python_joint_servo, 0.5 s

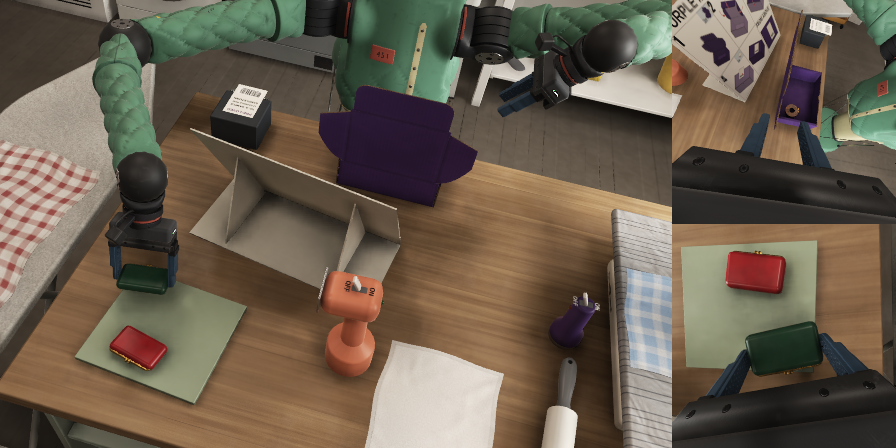R joints 97 50 -89 79 -96 79 28, 976 -425 65, 34 1 -94, 3 -100 0, 94. L joints 146 58 -121 112 -28 71 -51, 612 206 328, -7 -64 -77, -99 10 0, 40. Torso joints 506. Base. Camera 1640 -59 1060, -66 -2 -75, -14 99 9
right.servo_j([1.695, 0.875, -1.550, 1.373, -1.679, 1.381, 0.480])
right.gripper.move(0.094)
left.servo_j([2.550, 1.009, -2.106, 1.948, -0.485, 1.239, -0.893])
left.gripper.move(0.040)
torso.move(0.506)
base.move(0.000, 0.000, 0.000)

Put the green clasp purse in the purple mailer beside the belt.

right.servo_j([1.748, 0.899, -1.522, 1.281, -1.663, 1.457, 0.424])
right.gripper.move(0.084)
left.servo_j([2.549, 1.009, -2.106, 1.946, -0.485, 1.239, -0.894])
